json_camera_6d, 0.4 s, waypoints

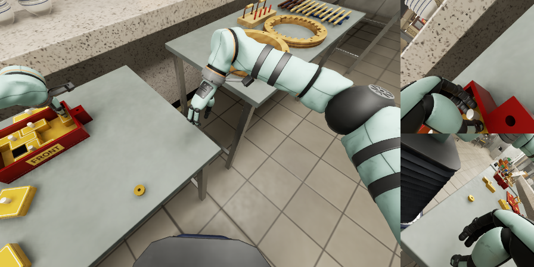R 5 -44 485, 1 56 83, -74 57 -37, 22, tips 13 22 104, 20 57 105, 5 57 105. L -489 -74 564, -2 55 84, 79 52 -33, 18, tips 13 -24 105, 20 -54 106, 5 -55 106. Base. Camera 471, -1 -55 -83
{"right": {"position": [0.005, -0.044, 0.485], "rotation": [0.678, 0.609, -0.412, -0.735, 0.567, -0.372], "gripper": 0.022, "thumb": [0.013, 0.022, 0.104], "index": [0.020, 0.057, 0.105], "middle": [0.005, 0.057, 0.105]}, "left": {"position": [-0.489, -0.074, 0.564], "rotation": [0.617, -0.654, 0.439, 0.787, 0.522, -0.328], "gripper": 0.018, "thumb": [0.013, -0.024, 0.105], "index": [0.020, -0.054, 0.106], "middle": [0.005, -0.055, 0.106]}, "base": [0.000, 0.000, 0.000]}

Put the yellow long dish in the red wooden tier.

{"right": {"position": [0.005, -0.045, 0.485], "rotation": [0.678, 0.609, -0.412, -0.735, 0.567, -0.372], "gripper": 0.022, "thumb": [0.013, 0.022, 0.104], "index": [0.020, 0.057, 0.105], "middle": [0.005, 0.057, 0.105]}, "left": {"position": [-0.489, -0.081, 0.554], "rotation": [0.618, -0.655, 0.435, 0.786, 0.523, -0.329], "gripper": 0.019, "thumb": [0.013, -0.024, 0.105], "index": [0.020, -0.055, 0.106], "middle": [0.005, -0.055, 0.105]}, "base": [0.001, -0.001, 0.000]}
